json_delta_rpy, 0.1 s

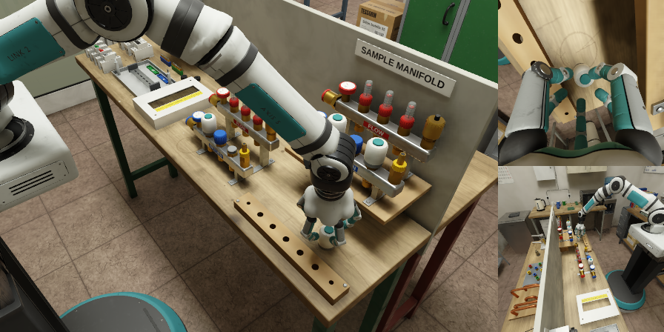R 558 -415 82, 19 8 -98, 27 -96 -3, 51, tips 0 -33 146, 31 -10 146, 20 27 146, -19 27 146, -32 -10 147. Base. Camera 93 -744 768, 45 59 -68, 78 -62 -2

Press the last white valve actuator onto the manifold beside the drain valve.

{}
